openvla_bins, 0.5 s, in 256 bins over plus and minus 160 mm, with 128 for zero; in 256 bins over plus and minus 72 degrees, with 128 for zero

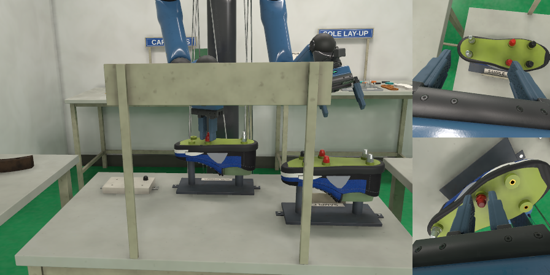R 6 -5 1305, 2 97 26, -87 -11 48, 25. L 394 -85 1142, 15 90 -41, -97 21 11, 94. Base. Camera 1304, -2 -97 -26

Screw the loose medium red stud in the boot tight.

128 128 128 128 128 128 25 128 128 128 128 128 128 255 128 128 128
